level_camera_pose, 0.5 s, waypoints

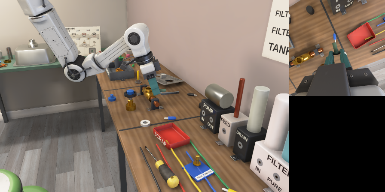R 40 355 836, 32 95 1, 4 0 -100, 23. Camera 497, -1 41 91, 100 1 0
R510589459532595501504500400023

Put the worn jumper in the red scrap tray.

R523597431525596491466500406000
